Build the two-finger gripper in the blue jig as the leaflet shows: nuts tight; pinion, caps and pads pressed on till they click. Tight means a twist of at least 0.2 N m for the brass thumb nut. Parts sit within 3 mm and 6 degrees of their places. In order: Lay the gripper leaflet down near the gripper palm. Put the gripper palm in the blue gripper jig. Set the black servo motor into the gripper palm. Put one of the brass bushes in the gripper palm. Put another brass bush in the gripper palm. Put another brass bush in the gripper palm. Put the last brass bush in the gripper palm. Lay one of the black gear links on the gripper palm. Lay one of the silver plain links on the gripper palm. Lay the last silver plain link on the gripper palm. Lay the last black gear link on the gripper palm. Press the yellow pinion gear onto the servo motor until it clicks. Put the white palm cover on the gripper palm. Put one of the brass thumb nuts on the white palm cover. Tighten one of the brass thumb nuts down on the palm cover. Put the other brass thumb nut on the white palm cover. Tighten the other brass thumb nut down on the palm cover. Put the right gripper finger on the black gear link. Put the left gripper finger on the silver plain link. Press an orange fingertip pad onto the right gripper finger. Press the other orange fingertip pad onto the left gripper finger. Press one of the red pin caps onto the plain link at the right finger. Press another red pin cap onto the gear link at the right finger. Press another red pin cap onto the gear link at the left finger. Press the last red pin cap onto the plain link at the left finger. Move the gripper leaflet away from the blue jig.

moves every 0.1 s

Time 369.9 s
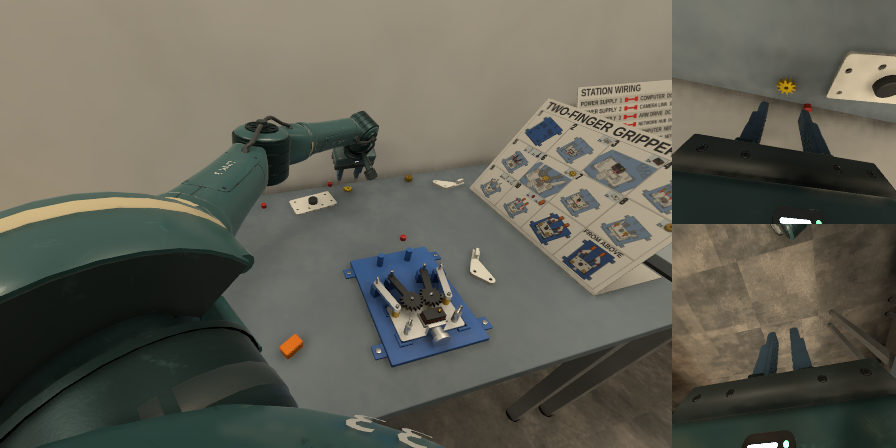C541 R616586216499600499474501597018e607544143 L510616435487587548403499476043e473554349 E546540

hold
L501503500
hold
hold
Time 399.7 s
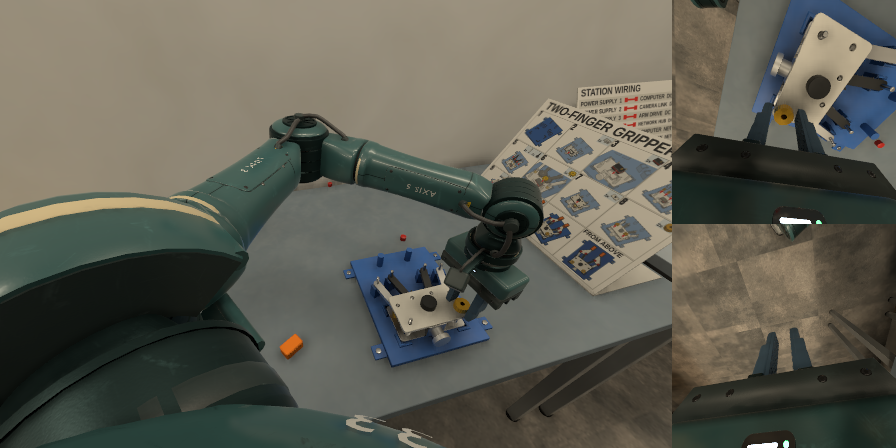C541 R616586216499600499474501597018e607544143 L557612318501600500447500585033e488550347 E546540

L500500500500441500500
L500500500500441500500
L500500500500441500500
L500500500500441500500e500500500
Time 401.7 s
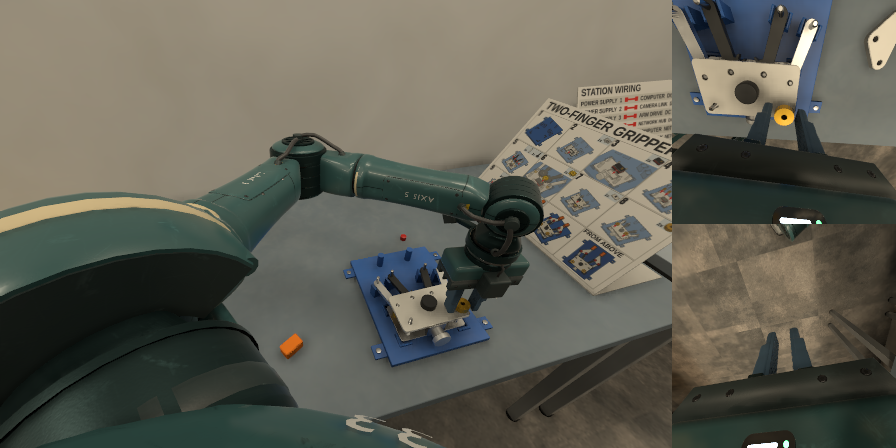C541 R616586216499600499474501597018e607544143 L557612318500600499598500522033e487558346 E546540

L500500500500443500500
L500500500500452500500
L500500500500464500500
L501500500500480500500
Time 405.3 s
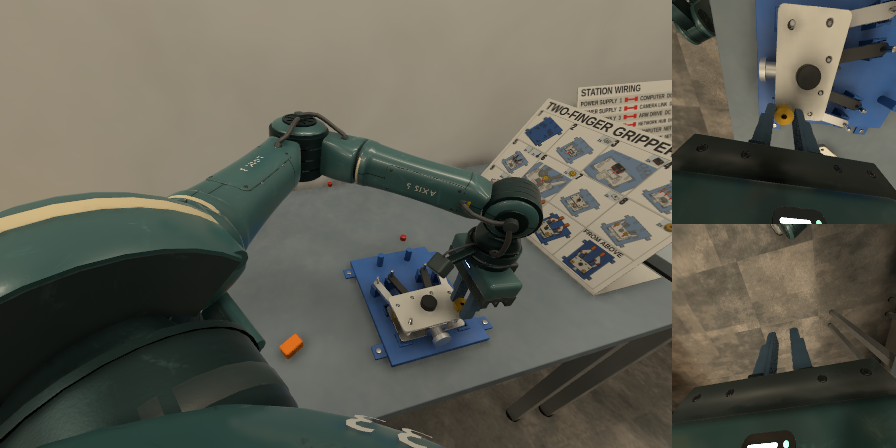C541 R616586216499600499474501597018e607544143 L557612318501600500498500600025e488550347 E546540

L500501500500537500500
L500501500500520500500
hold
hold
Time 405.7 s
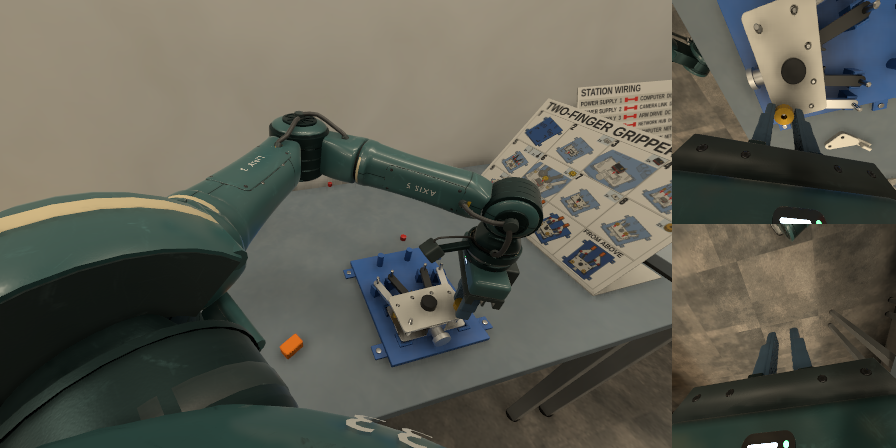C541 R616586216499600499474501597018e607544143 L557612318501600500523500597025e488550347 E546540

hold
L500501500500500500514
L500501500500500500508
hold
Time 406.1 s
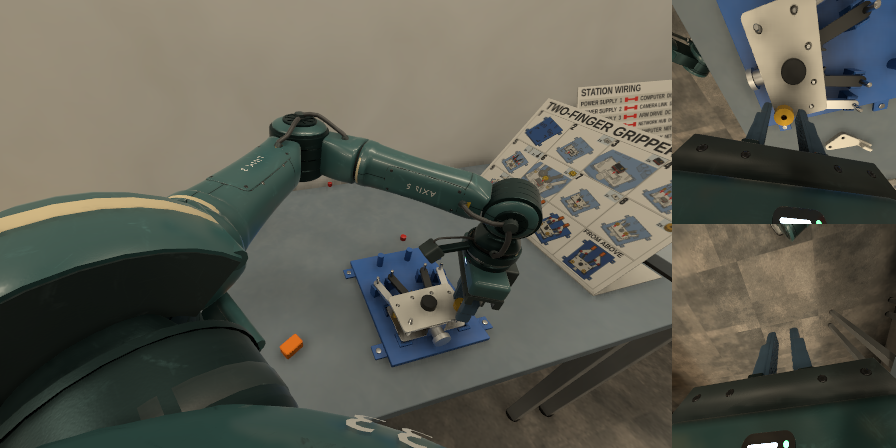C541 R616586216499600499474501597018e607544143 L557612318501600500523500597033e488550347 E546540

hold
L500499500500497500500
L500499501500483500500
L500500501500466500500
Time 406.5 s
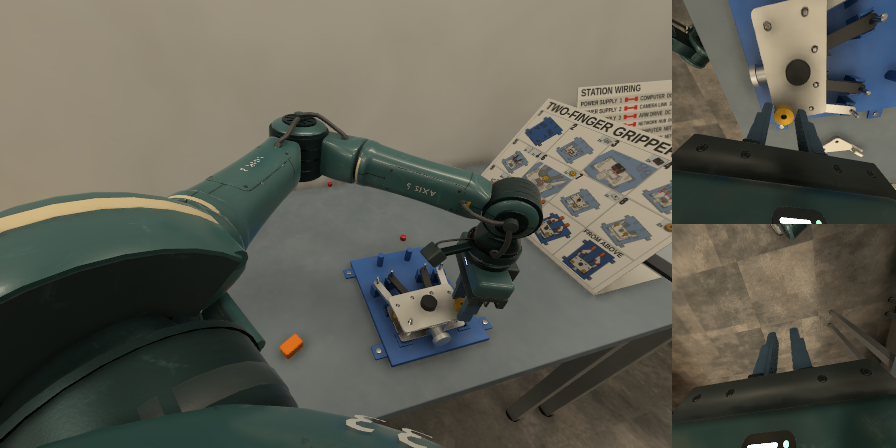C541 R616586216499600499474501597018e607544143 L557612318501600500507500600033e488550347 E546540

L500500500500452500500e500500500
L500500500500444500500
L500500500500442500500
L500500500500441500500
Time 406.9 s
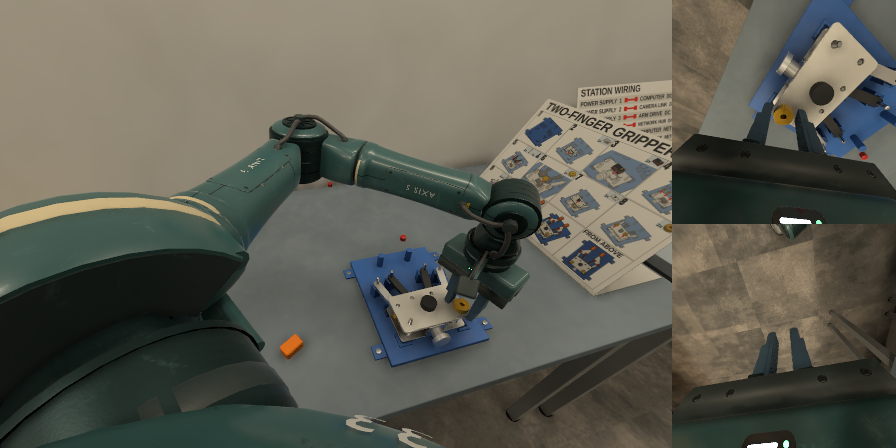C541 R616586216499600499474501597018e607544143 L557612318501600500432501574033e487551347 E546540

L500500500500441500500
L500500500500440500500
L500500500500441500500
L500500500500441500500e500501500
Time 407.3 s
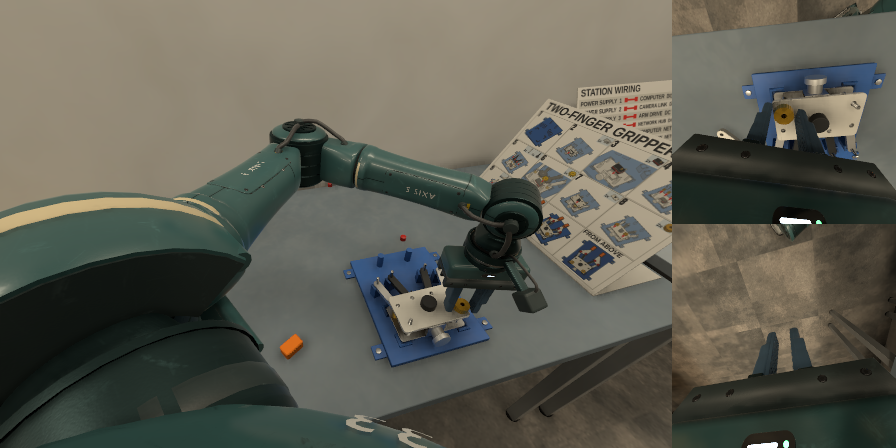C541 R616586216499600499474501597018e607544143 L557612318501600500400501495033e487552347 E546540

L500500500500441500500
L500500500500441500500
L500500500500441500500
L500501500500441500500
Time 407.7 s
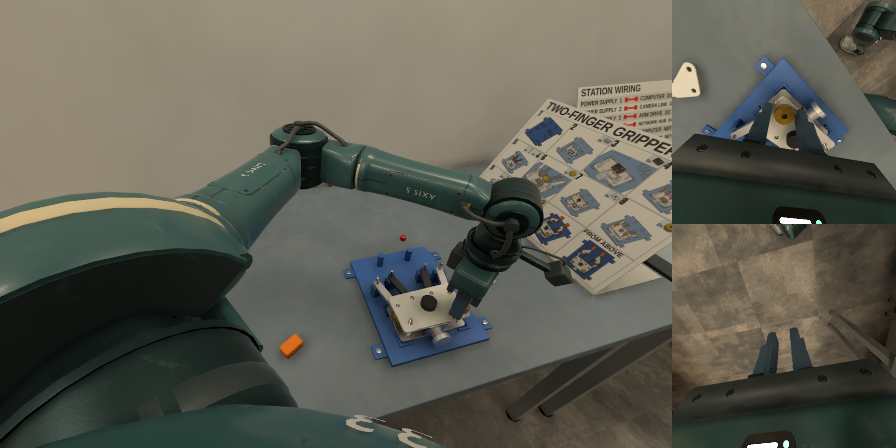C541 R616586216499600499474501597018e607544143 L557612318500600500440500420033e487553347 E546540

L500500500500441500500
L500500500500440500500
L500500500500440500500
L500500500500441501500e500501500
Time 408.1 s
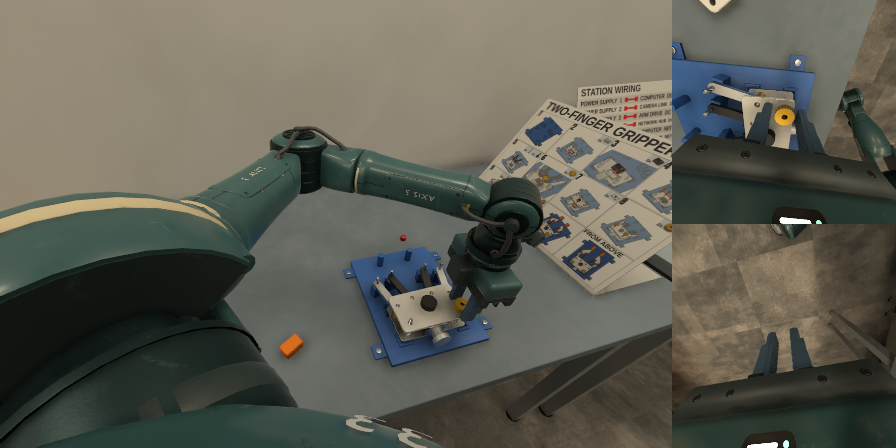C541 R616586216499600499474501597018e607544143 L557612318500600500524500403033e487555347 E546540

L500500500500441501500
L500500499501441500500
L500500499501440500500
L500500500500441500500
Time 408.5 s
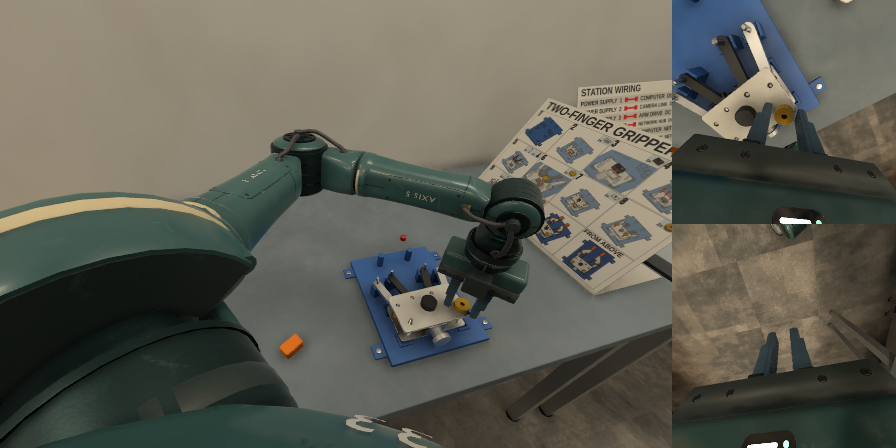C541 R616586216499600499474501597018e607544143 L557612318500600500590500456033e487556347 E546540

L500500500500442500500
L500500500500441500500
L500500500500441500500
L500500500500442500500
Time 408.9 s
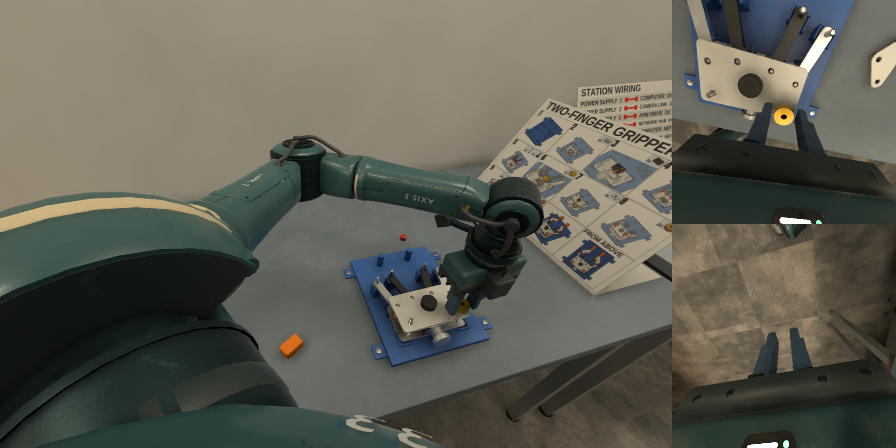C541 R616586216499600499474501597018e607544143 L557612318501600500592500539033e487559346 E546540

L500501500500450500500
L500500500500461500500e500500500
L500500500500479500500
L500500500500492500485
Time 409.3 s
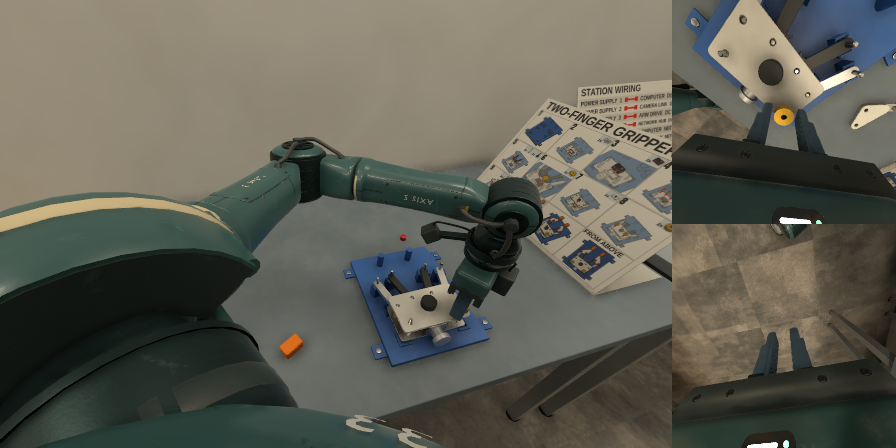C541 R616586216499600499474501597018e607544143 L557612318501600500564500577033e487559346 E546540

hold
hold
hold
L500500500500503500500
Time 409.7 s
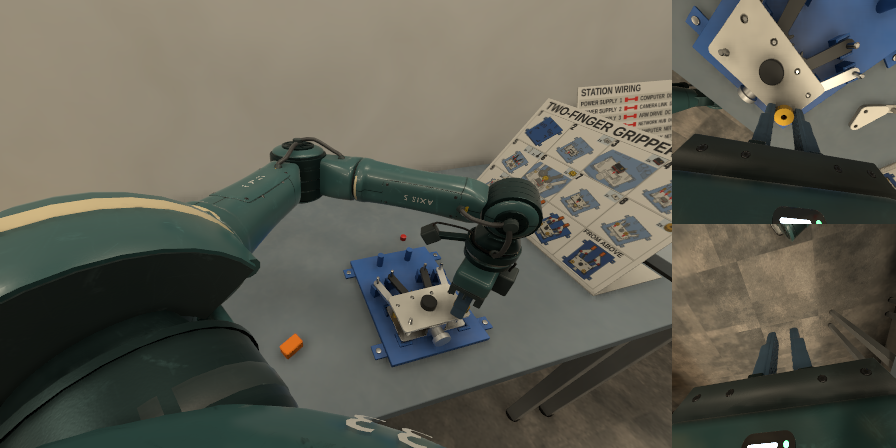C541 R616586216499600499474501597018e607544143 L557612318501600500564500577025e487560346 E546540

L500500500500518500500
L500500500500534500504
L500500500500547500500
L500500500500555500500
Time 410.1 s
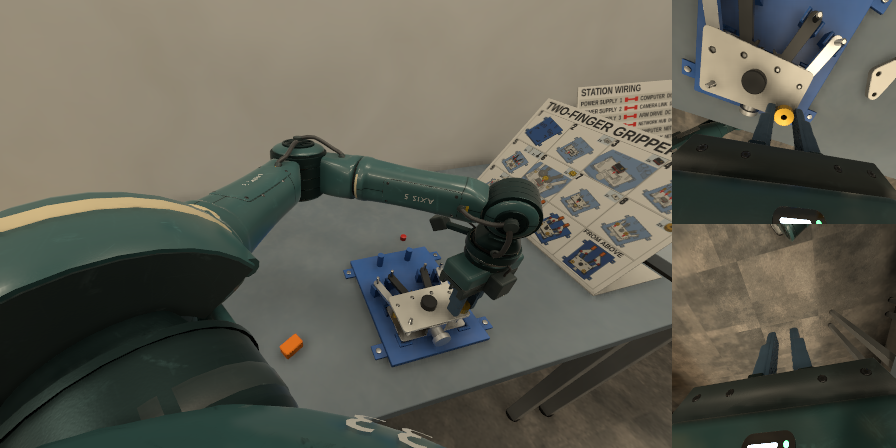C541 R616586216499600499474501597018e607544143 L557612318501600500595499533025e487559346 E546540

L500500500500559500500
L500500500500559500500
L500500500500559500500
L500500500500559500500e501492501
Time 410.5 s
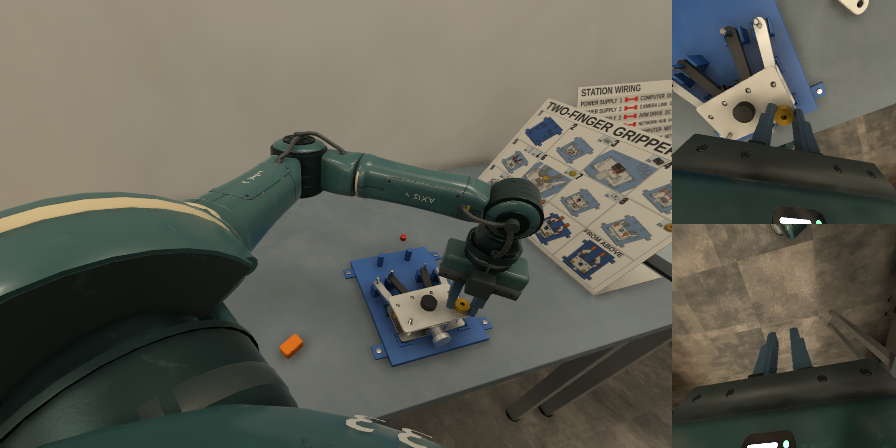C541 R616586216499600499474501597018e607544143 L557612318500600500586500449025e487557346 E546540

L500500500500559500500
L500500500500559500500
L500500500500558500500
L500500500500559500500
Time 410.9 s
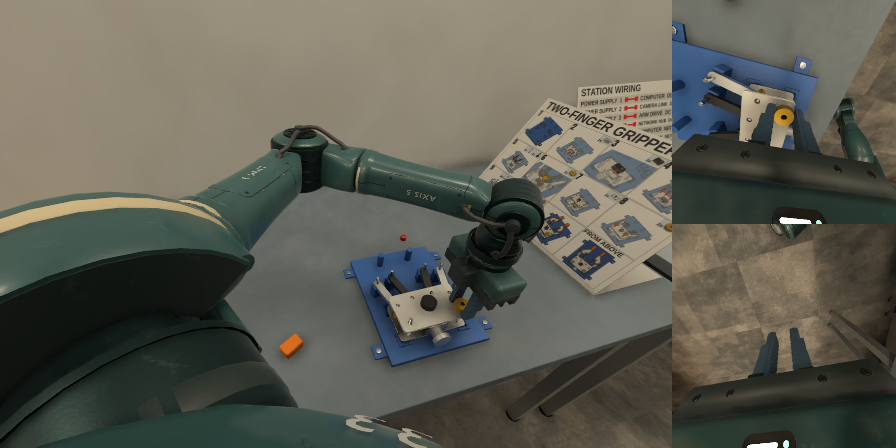C541 R616586216499600499474501597018e607544143 L557612318500600500516500401025e488555347 E546540

L500500500500560500500
L500500501500559500500
L500500501500559500500
L500500501500559500500e499493501
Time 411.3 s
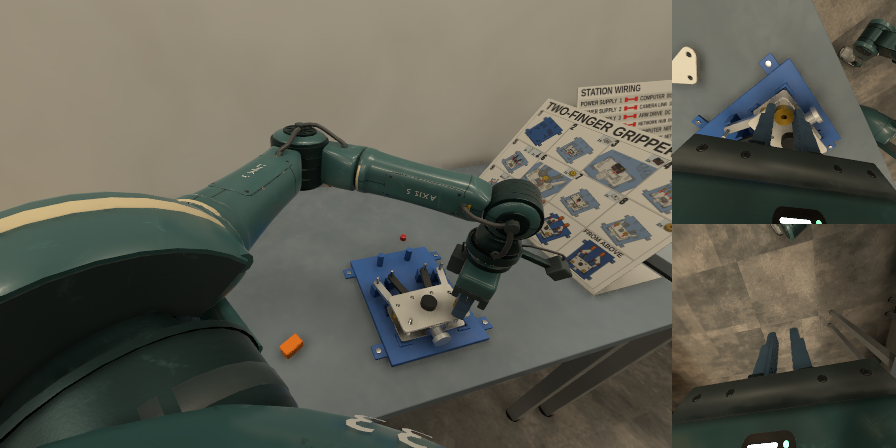C541 R616586216499600499474501597018e607544143 L557612318500600500443501418025e488554347 E546540

L500500501500560500500
L500500501500559500500
L500500501500559500500
L500500501500559500500
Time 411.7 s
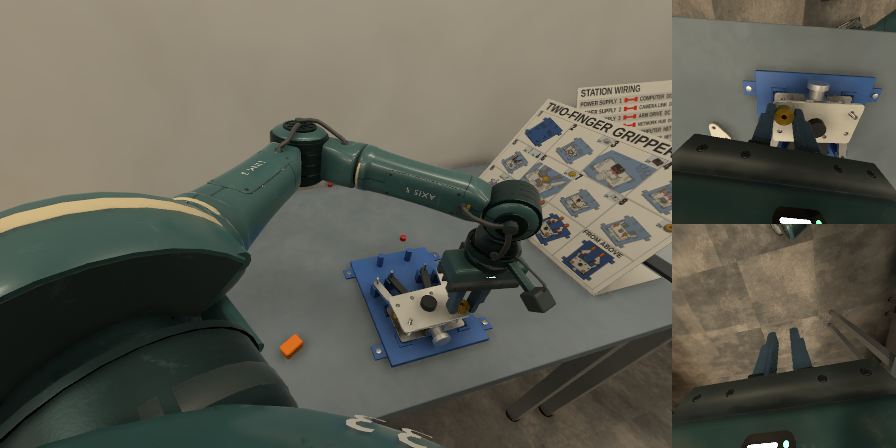C541 R616586216499600499474501597018e607544143 L557613318501600500400501502025e488552347 E546540

L500500501500559500500
L500500501500560500500
L500500501500560500500
L500500501500560500500e501495500
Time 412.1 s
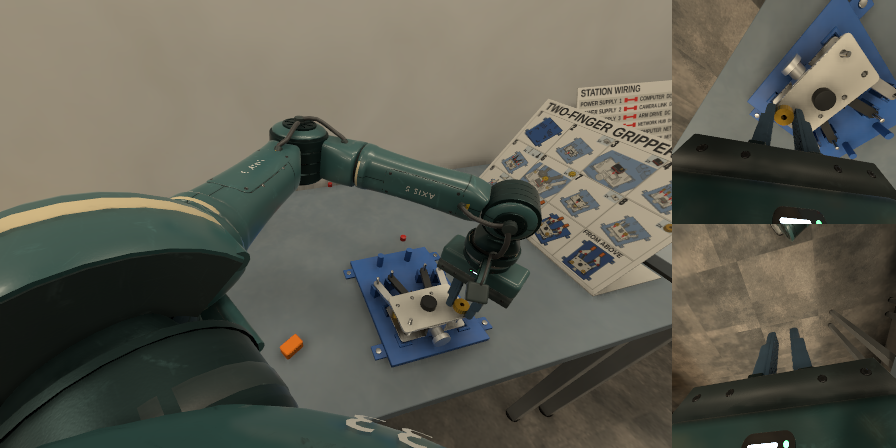C541 R616586216499600499474501597018e607544143 L557613318501600500438501578025e487551347 E546540

L500500500500559500500
L500500500500558500500
L500500500500549500500
L500500500500538500500
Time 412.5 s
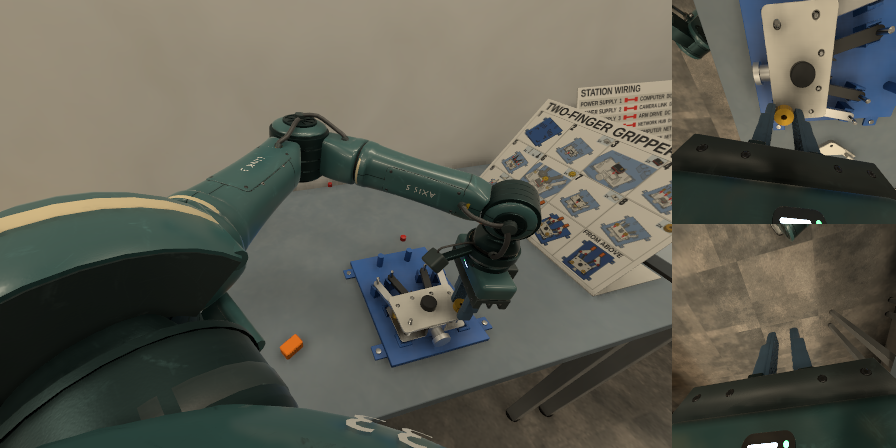C541 R616586216499600499474501597018e607544143 L557613318501600500511500599025e488550347 E546540

L500500500500522500500
hold
hold
hold
L500500500500500500515
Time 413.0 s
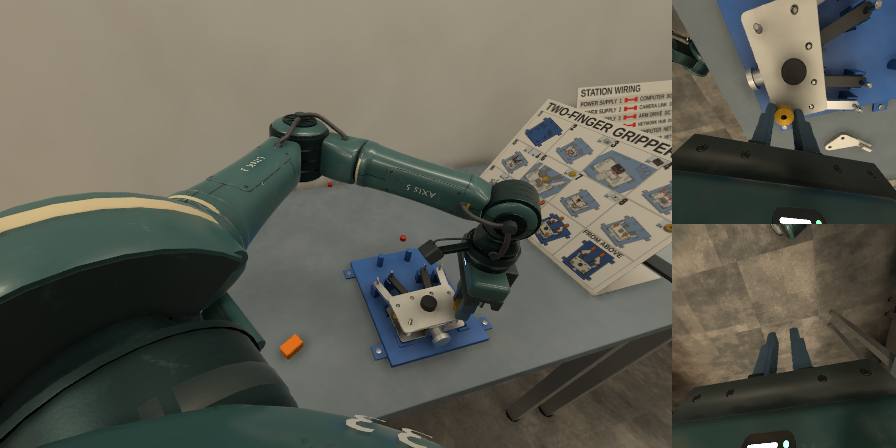C541 R616586216499600499474501597018e607544143 L557613318501600500523500597025e488550347 E546540

L500500500500500500508
hold
hold
L500500500500498500500
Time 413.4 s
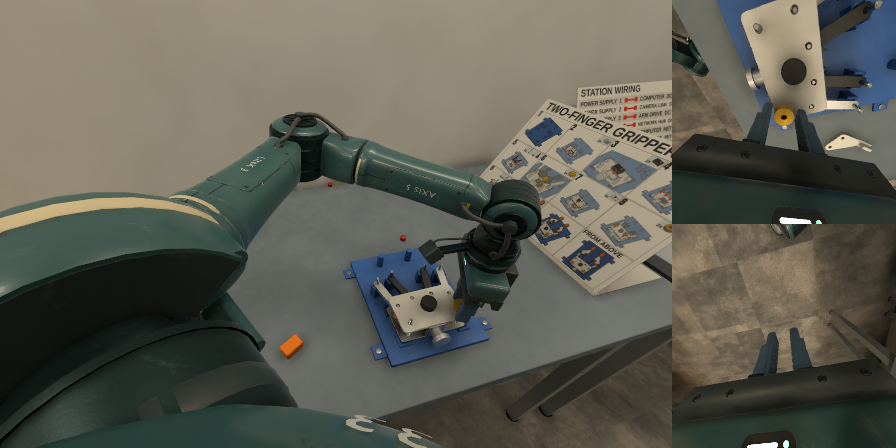C541 R616586216499600499474501597018e607544143 L557613318501600500523500597033e488550347 E546540

L500500500500484500500
L500500500500468500500
L500500500500454500500
L500500500500445500500e500500500
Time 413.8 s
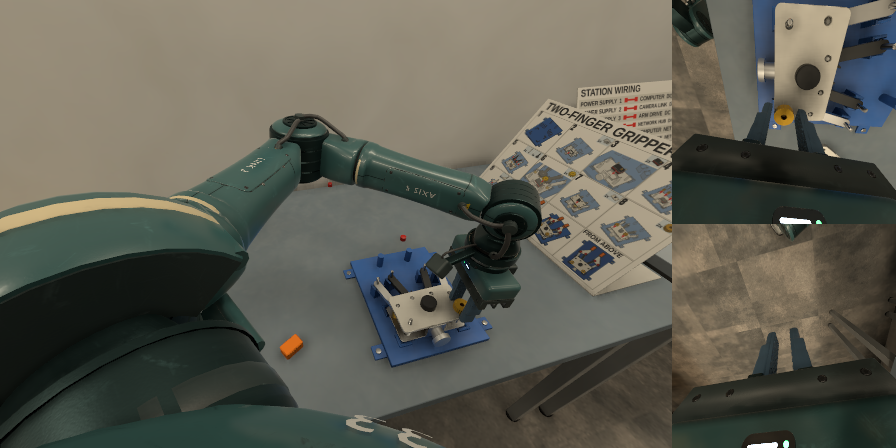C541 R616586216499600499474501597018e607544143 L557613318501600500481500598033e488551347 E546540

L500500500500442500500
L500500500500441500500
L500500500500441500500
L500500500500441500500
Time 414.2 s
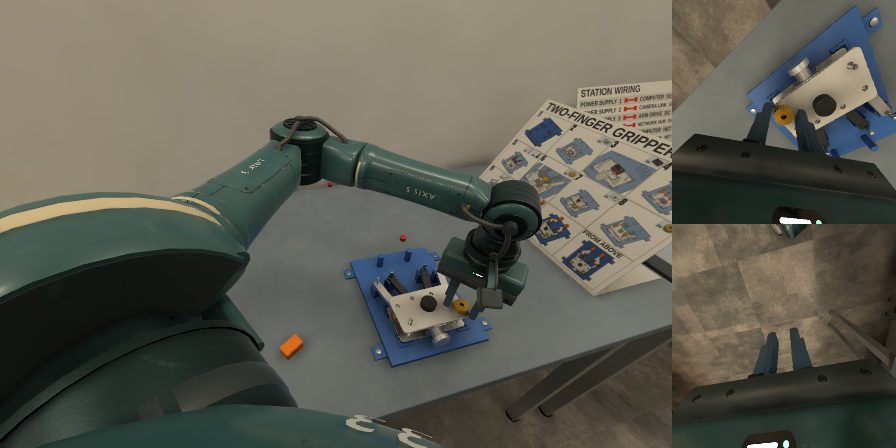C541 R616586216499600499474501597018e607544143 L557613318501600500413500549033e488552347 E546540

L500500500500441500500
L500500500500441500500
L500500500500442500500
L500500500500440500500e500501500
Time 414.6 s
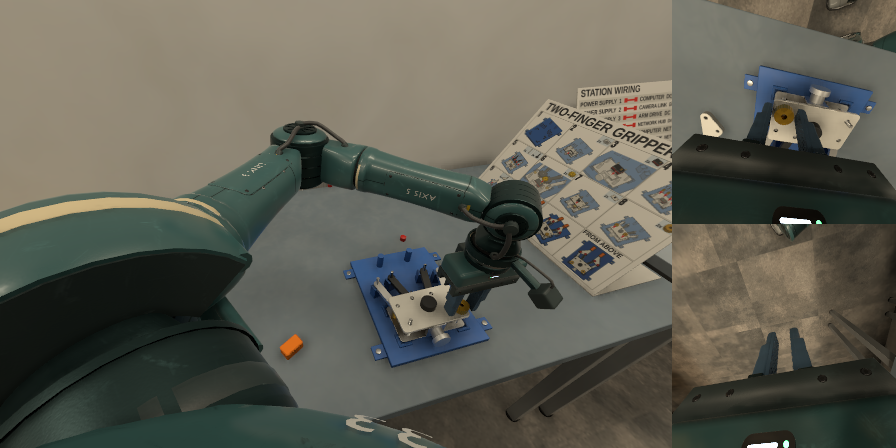C541 R616586216499600499474501597018e607544143 L557613318500600500406500465033e488553347 E546540

L500500500500440500500
L500500500501441500500
L500501500500441500500
L500500500500441500500
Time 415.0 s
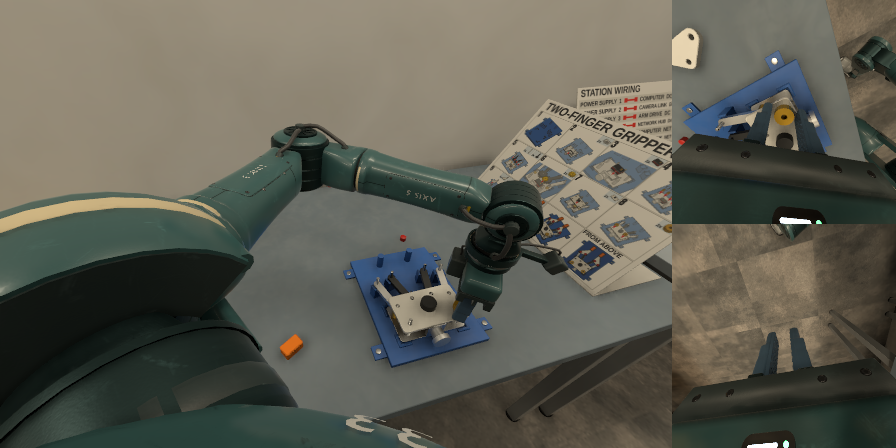C541 R616586216499600499474501597018e607544143 L557613318500600501457501410033e488554347 E546540

L500500500500441500500
L500500500500440500500
L500500500500441500500e500501500
L500500500500441500500
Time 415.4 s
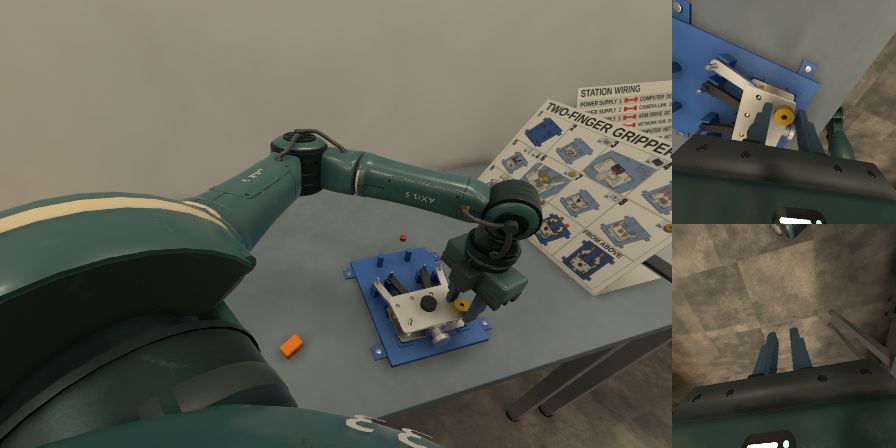C541 R616586216499600499474501597018e607544143 L557613318500600500551499414033e487556347 E546540

L500500500500441500500
L500500500500441501500
L500500500500441501500
L500500500500441500500
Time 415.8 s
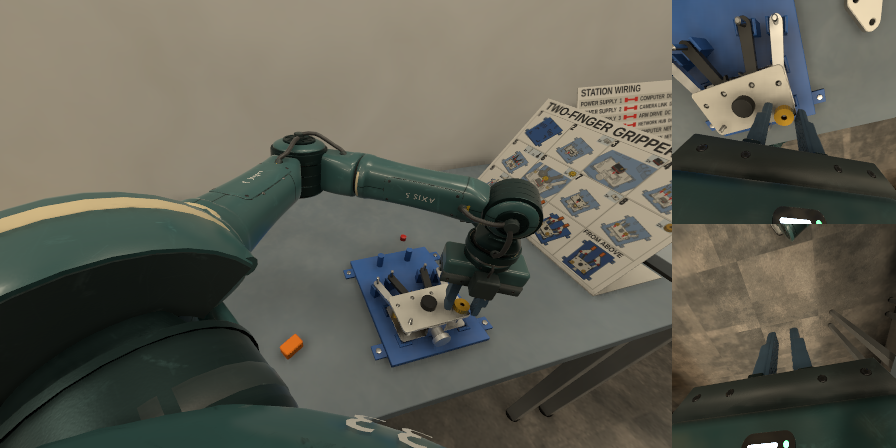C541 R616586216499600499474501597018e607544143 L557613318500600499599500484033e487557346 E546540

L500500500501441500500
L500500500500442500500
L500500499500450500500
L500500500500460500500
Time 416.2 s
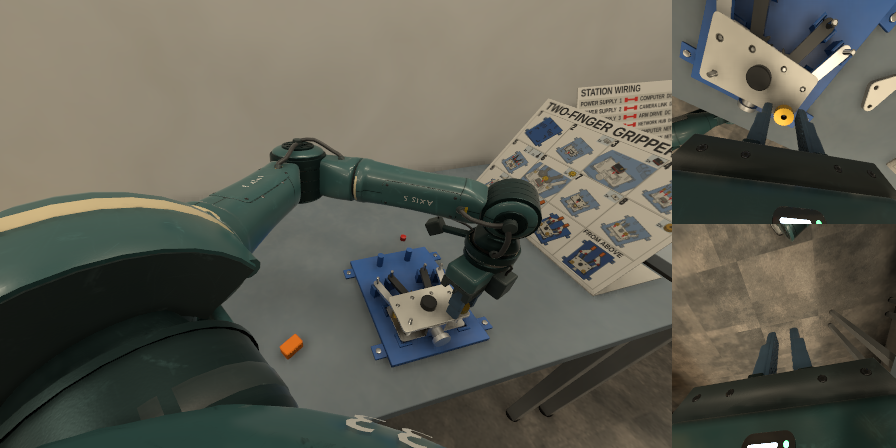C541 R616586216499600499474501597018e607544143 L557613318501600500579500562033e487560346 E546540

L500500500500477500500
L500500500500492500485
hold
hold
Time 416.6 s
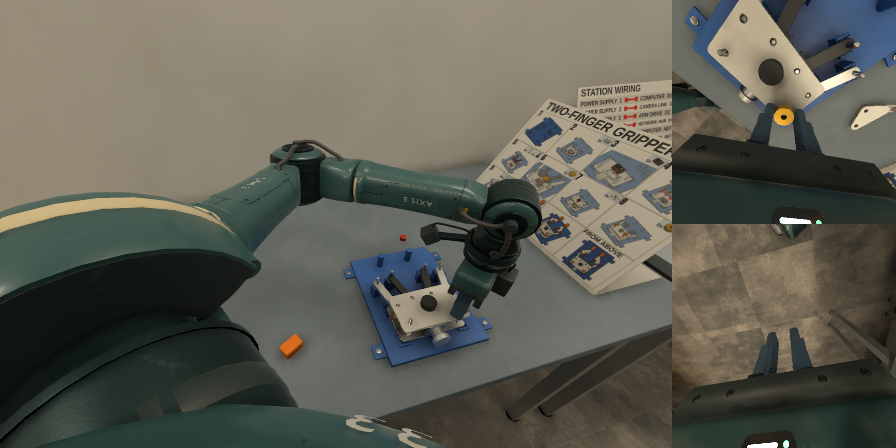C541 R616586216499600499474501597018e607544143 L557612318501600500564499577026e487560346 E546540

hold
L500500500500502500500
L500500500500515500500
L500500500500532500504
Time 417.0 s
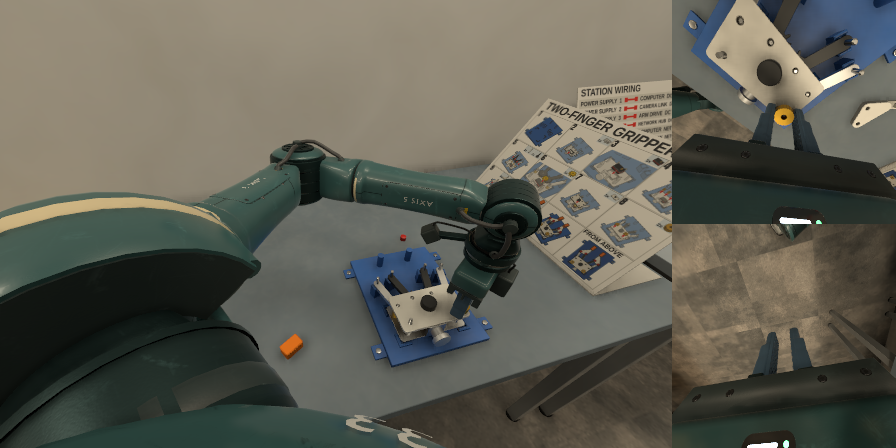C541 R616586216499600499474501597018e607544143 L557612318501600500571499571025e487560346 E546540

L500500500500546500500e501493501
L500500500500555500500
L500500500500558500500
L500500500500559500500
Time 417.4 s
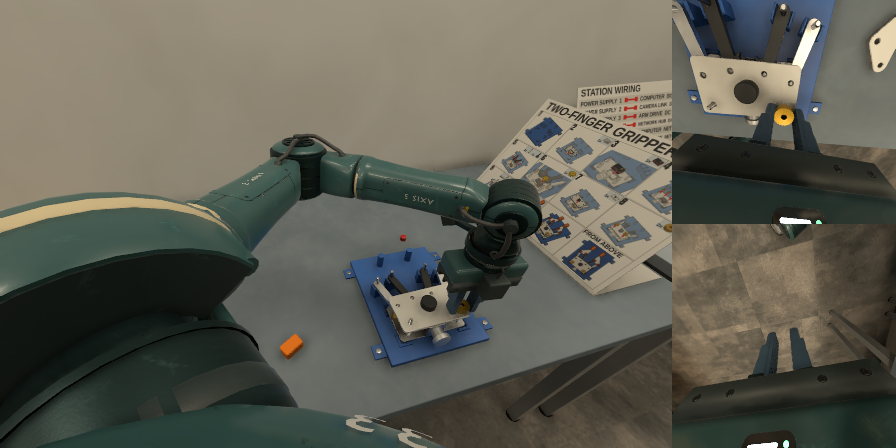C541 R616586216499600499474501597018e607544143 L557613318501600499600499503025e487558346 E546540

L500500500500559500500
L500500500500560500500
L500500500500559500500
L500500500500559500500e500494501
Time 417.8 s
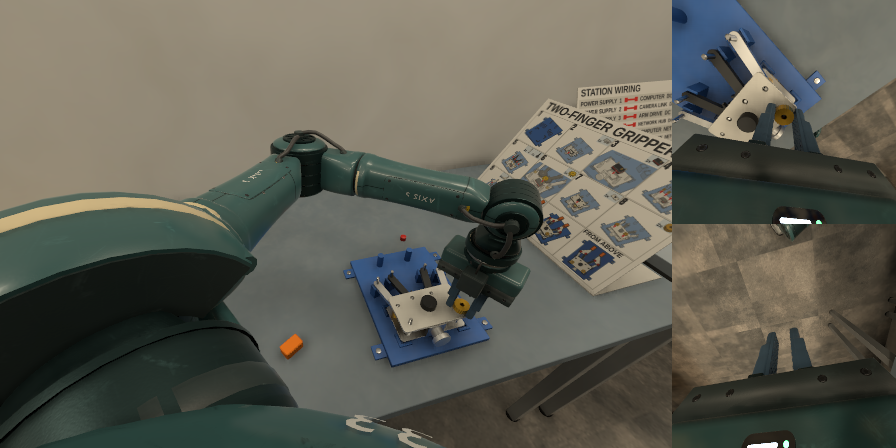C541 R616586216499600499474501597018e607544143 L557613318500600500566500425025e487557346 E546540

L500500500500559500500
L500500500500559500500
L500500500500559500500
L500501500500560500500
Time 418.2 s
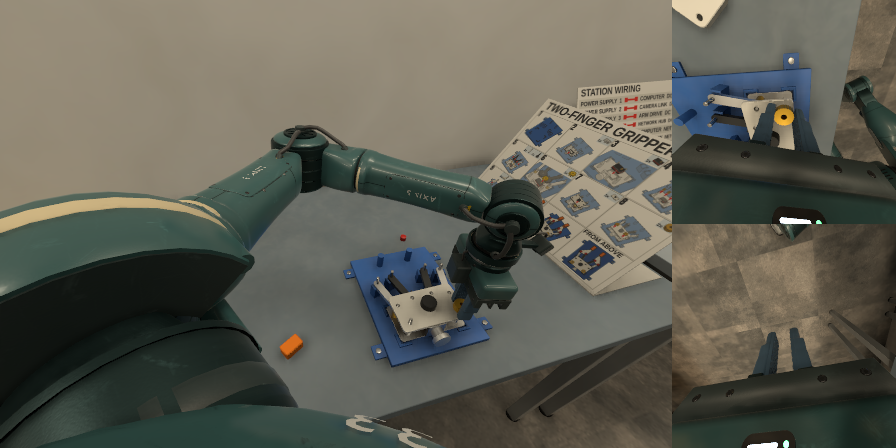C541 R616586216499600499474501597018e607544143 L557613318500600500485500401025e488555347 E546540

L500501500500560500500e499495501
L500501501500559500500
L500501501500559500500
L500501501500560500500
